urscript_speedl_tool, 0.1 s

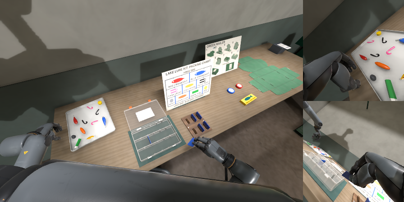R 240 615 159, -53 67 52, -48 -74 47, 0, tips 17 40 122, 24 53 125, 6 54 124, -13 42 57. L -545 631 218, -2 100 4, 40 4 -91, 34, tips 17 -21 123, 26 -72 124, 6 -72 124, -13 -40 66. Base. Head 6 54. Camera 729, 0 81 59, 100 0 0

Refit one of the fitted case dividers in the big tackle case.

speedl(in_tool([0.038, 0.146, 0.119, 0.65, 0.65, -0.75]), a=5) # right
rq_move(255) # right
set_thumb([0.000, 0.000, 0.000]) # right
set_index([0.000, 0.000, 0.000]) # right
set_middle([0.000, 0.000, 0.000]) # right
set_ring([0.000, 0.000, 0.000]) # right
speedl(in_tool([0.000, 0.000, 0.000, 0.00, 0.00, 0.00]), a=5) # left
rq_move(164) # left
set_thumb([0.000, 0.000, 0.000]) # left
set_index([0.000, 0.000, 0.000]) # left
set_middle([0.000, 0.000, 0.000]) # left
set_ring([0.000, 0.000, 0.000]) # left
set_base([0.000, 0.000, 0.00])
set_head([0.00, 0.00])
